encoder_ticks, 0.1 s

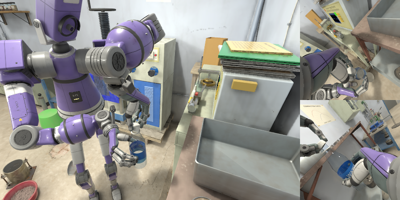R joints 61 1 -85 97 -33 -78 162, 477 206 14, 60 77 -22, 79 -61 0, 48, tips 16 12 125, 21 75 126, 4 75 125, -13 75 121. L joints 142 32 -123 90 112 -103 161, 480 209 140, 9 -19 -98, 41 -89 21, 22, tips 16 -28 124, 21 -64 125, 4 -66 125, -13 -60 121. Torso joints 492. Camera 843 115 442, -81 32 -49, 37 93 -1
2748,2062,1079,3152,1668,1162,3892,48,16,12,125,21,75,126,4,75,125,-13,75,121,3664,2410,651,3069,3319,880,3885,22,16,-28,124,21,-64,125,4,-66,125,-13,-60,121,492

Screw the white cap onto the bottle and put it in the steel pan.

2748,2062,1079,3152,1667,1162,3891,34,16,41,119,20,55,121,4,68,124,-12,71,121,3658,2391,645,3059,3315,870,3889,7,17,-45,119,21,-54,122,5,-58,122,-13,-60,122,492
